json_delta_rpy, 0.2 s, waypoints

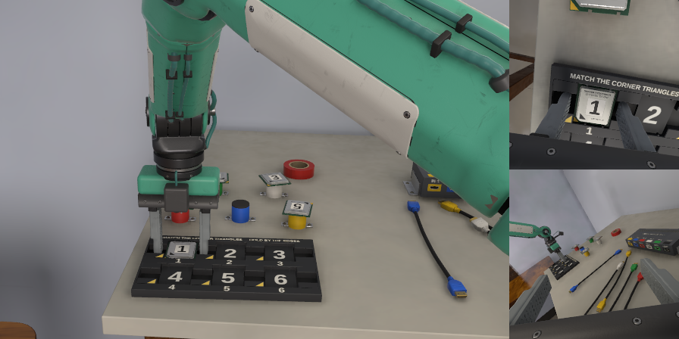R 591 -102 207, 37 92 -7, 87 -38 -32, 110. L 559 656 16, 0 0 -100, 12 -99 0, 56. Camera -196 465 455, 92 10 -38, 12 -99 3

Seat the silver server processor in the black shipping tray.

{"right": {"position": {"x": -0.4, "y": -0.2, "z": 0.2}, "rotation": {"roll": 0.1, "pitch": -0.1, "yaw": 0.0}}, "left": {"position": {"x": 0.4, "y": 0.1, "z": 9.3}, "rotation": {"roll": 0.0, "pitch": 0.2, "yaw": -0.6}}}
